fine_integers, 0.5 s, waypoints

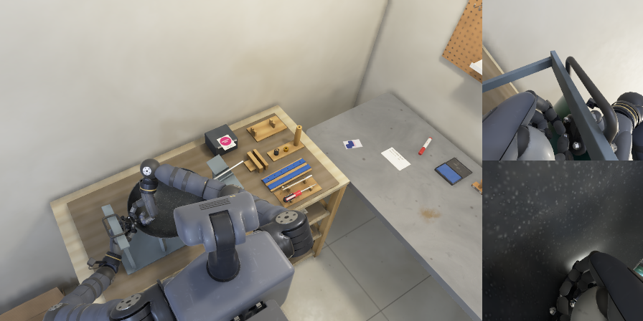R 529 111 169, -4 86 -51, -65 -41 -64, 0, tips 17 36 106, 19 54 108, 6 44 68, -10 41 60, -22 41 54. L 534 110 165, 0 -93 37, -100 1 1, 0, tips 17 -36 106, 19 -55 108, 7 -44 68, -10 -41 60, -22 -41 55. Base. Camera -295 183 1478, 52 -34 -78, -52 -85 2
52853,11098,16927,-20145,7196,4594,0,1704,3618,10565,1894,5416,10764,602,4418,6756,-983,4141,6009,-2186,4075,5429,53364,10973,16461,9245,-9237,13561,0,1746,-3628,10620,1876,-5456,10782,669,-4374,6806,-1027,-4077,6045,-2164,-4053,5462,0,0,0

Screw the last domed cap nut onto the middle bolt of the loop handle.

52828,11156,16899,-20376,6315,4041,0,1789,3855,10476,1959,5168,10604,597,4428,6757,-1002,4102,6026,-2131,3998,5493,53354,10917,16488,9244,-9247,13563,0,1741,-3953,10461,1941,-5198,10649,666,-4376,6818,-999,-4053,6056,-2123,-4048,5456,0,0,3
